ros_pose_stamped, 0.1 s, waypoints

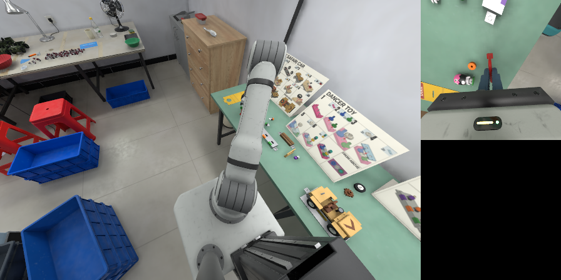R 524 -395 78, 0 -1 -100, -43 90 -1, 6. Base. Camera -12 120 757, 51 -24 -83, -42 -91 0
pose: {position: {x: 0.5242, y: -0.3949, z: 0.0783}, orientation: {x: -0.220, y: 0.975, z: -0.004, w: 0.001}}
gripper: {position: 0.0055}
base: {forward: 0.0000, left: 0.0000, turn_left: 0.000}

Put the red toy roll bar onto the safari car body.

pose: {position: {x: 0.5036, y: -0.3963, z: 0.1278}, orientation: {x: -0.220, y: 0.975, z: -0.003, w: 0.001}}
gripper: {position: 0.0000}
base: {forward: -0.0001, left: 0.0000, turn_left: 0.001}
